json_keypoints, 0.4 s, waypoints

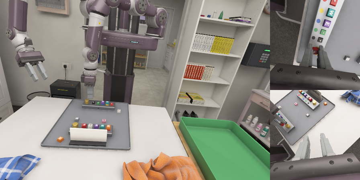R 348 -361 172, 37 54 -76, 82 -57 0, 31. L 282 -147 68, 0 1 -100, 99 10 0, 17. Base. Camera 1004 2 433, -91 11 -39, 7 99 13
{"right": {"points": [302.9, -425.6, 263.0, 326.6, -346.7, 172.1, 368.5, -375.6, 172.2]}, "left": {"points": [282.2, -148.2, 188.3, 300.1, -145.6, 68.2, 263.1, -149.3, 68.3]}, "base": [0.0, 0.0, 0.000]}

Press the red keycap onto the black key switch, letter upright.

{"left": {"points": [282.6, -142.7, 187.5, 291.9, -143.6, 67.5, 272.3, -139.4, 67.6]}, "base": [0.1, -0.1, 0.000]}
